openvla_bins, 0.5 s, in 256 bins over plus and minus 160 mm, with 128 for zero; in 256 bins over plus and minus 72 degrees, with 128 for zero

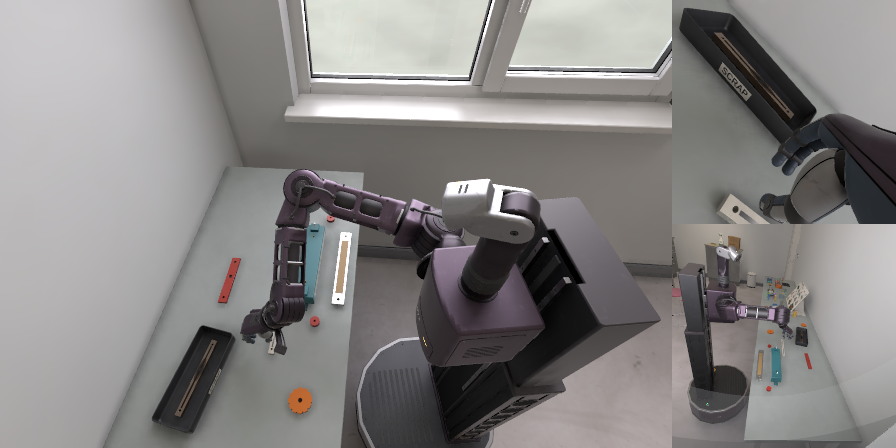R -196 296 911, 4 62 78, -99 -6 10, 26, tips 13 20 104, 20 58 105, 6 58 105, -8 34 56, -18 33 50. Base. Camera 942, -4 -62 -78

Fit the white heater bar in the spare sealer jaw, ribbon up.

143 111 156 129 127 128 81 128 128 128 128 128 128 128 128 128 128 128 128 128 128 128 128 128 128
